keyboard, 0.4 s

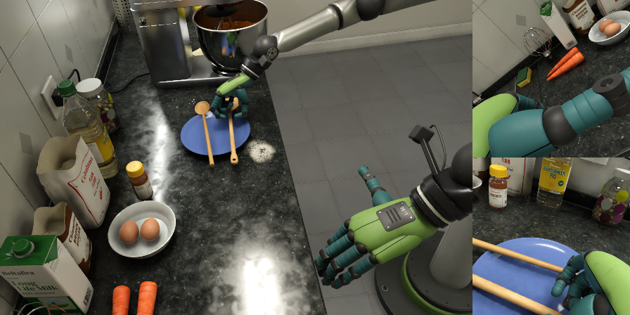R -82 682 864, -7 90 -43, -99 -12 -9, 11, tips 17 28 106, 18 66 108, 6 44 74, -10 41 65, -21 39 59. L 137 536 316, -13 99 -2, 98 13 16, 76, tips 123 -15 39, 21 -106 124, 4 -106 125, -13 -107 122, -29 -103 103. Camera 1614, -7 69 72, 100 9 0

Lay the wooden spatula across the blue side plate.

R> d18 r61 w17 i7 e1 l1 ring 0 -1 1
